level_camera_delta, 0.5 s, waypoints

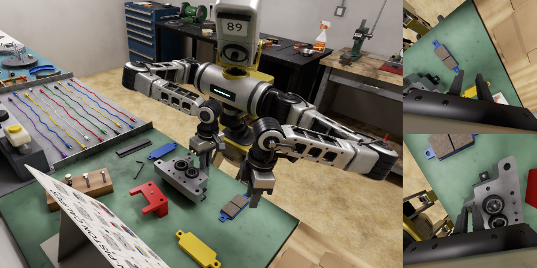R 47 579 674, 0 100 0, -78 0 -63, 11. L 167 517 471, 0 100 0, 3 0 -100, 28. Base. Camera 664, 3 56 83, 100 -6 0

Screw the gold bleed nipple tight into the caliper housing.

R501500499500624500496 L500500500500500500500 B500500500
